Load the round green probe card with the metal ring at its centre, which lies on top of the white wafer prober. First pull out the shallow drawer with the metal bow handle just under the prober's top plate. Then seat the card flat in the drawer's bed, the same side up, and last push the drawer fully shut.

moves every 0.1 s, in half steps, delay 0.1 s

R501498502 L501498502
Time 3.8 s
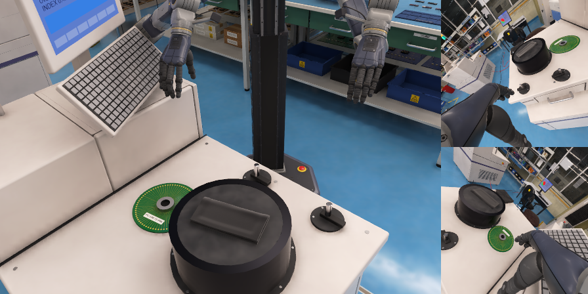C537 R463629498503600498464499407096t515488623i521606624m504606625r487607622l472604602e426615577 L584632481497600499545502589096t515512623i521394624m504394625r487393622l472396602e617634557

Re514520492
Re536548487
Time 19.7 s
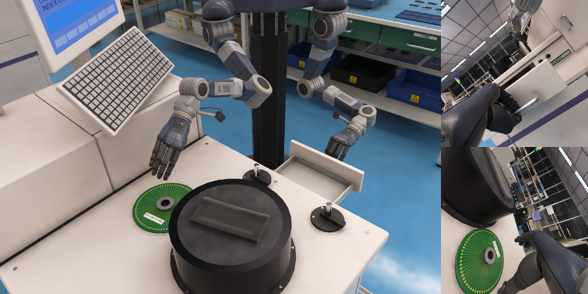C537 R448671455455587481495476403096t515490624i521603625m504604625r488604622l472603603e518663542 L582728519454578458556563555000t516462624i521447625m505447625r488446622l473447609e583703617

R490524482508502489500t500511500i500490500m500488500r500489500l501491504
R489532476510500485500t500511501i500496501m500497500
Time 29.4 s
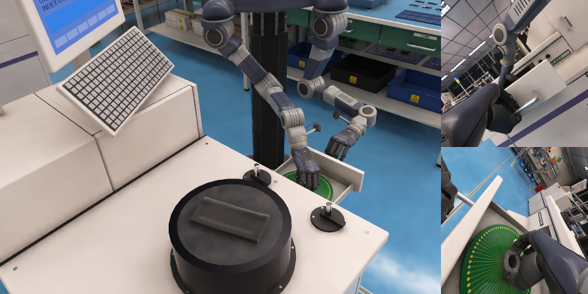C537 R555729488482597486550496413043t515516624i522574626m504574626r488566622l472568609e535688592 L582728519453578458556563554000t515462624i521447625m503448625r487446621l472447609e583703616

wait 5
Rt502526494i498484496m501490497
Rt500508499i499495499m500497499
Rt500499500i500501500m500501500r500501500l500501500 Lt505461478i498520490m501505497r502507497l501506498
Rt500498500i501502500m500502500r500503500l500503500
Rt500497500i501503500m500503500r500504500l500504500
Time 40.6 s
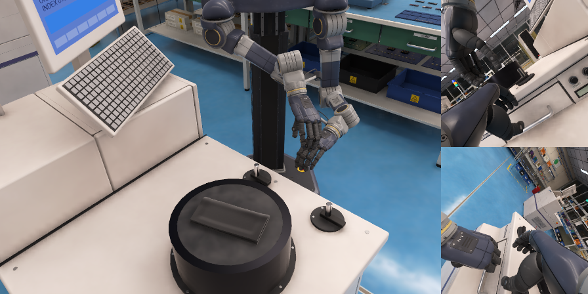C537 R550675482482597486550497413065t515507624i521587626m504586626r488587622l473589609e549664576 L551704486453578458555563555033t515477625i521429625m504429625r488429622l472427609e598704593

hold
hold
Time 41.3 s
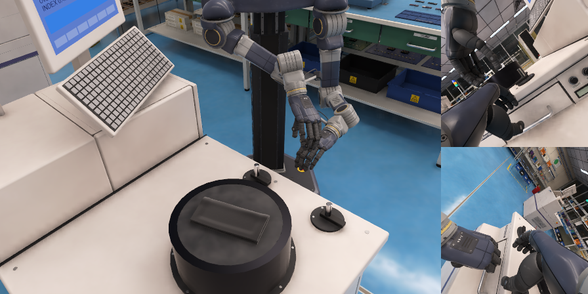C537 R550675482482597486550497413065t515507624i521587626m504586626r488587622l473589609e549664576 L551704486453578458555563555033t515477625i521429625m504429625r488429622l472427609e598704593

done
